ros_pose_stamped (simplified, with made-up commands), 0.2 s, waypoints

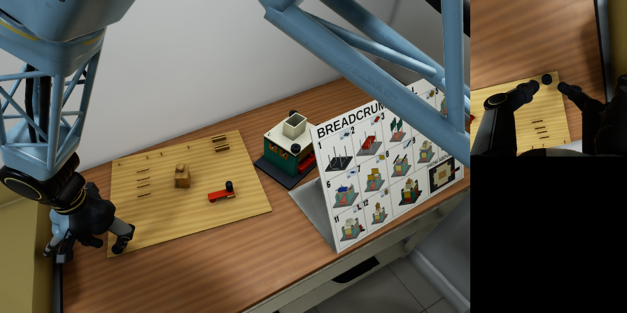R 626 497 67, 3 4 -100, 46 89 5, 35, tips 0 -30 176, 30 124 157, 0 28 178, -30 122 159. Base. Camera 220 311 653, 62 -25 -74, -45 -89 -8
pose: {position: {x: 0.6258, y: 0.4968, z: 0.0667}, orientation: {x: 0.238, y: 0.971, z: 0.023, w: 0.010}}
gripper: {position: 0.0348}
thumb: {thumb_x: 0.0000, thumb_y: -0.0302, thumb_z: 0.1757}
index: {index_x: 0.0303, index_y: 0.1242, index_z: 0.1572}
middle: {middle_x: 0.0000, middle_y: 0.0278, middle_z: 0.1783}
ring: {ring_x: -0.0303, ring_y: 0.1225, ring_z: 0.1590}
base: {forward: 0.0000, left: 0.0000, turn_left: 0.000}

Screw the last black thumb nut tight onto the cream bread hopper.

pose: {position: {x: 0.6267, y: 0.4955, z: 0.0595}, orientation: {x: 0.234, y: 0.972, z: 0.022, w: 0.005}}
gripper: {position: 0.0308}
thumb: {thumb_x: 0.0000, thumb_y: -0.0282, thumb_z: 0.1757}
index: {index_x: 0.0303, index_y: 0.1245, index_z: 0.1570}
middle: {middle_x: 0.0000, middle_y: 0.0248, middle_z: 0.1778}
ring: {ring_x: -0.0303, ring_y: 0.1251, ring_z: 0.1565}
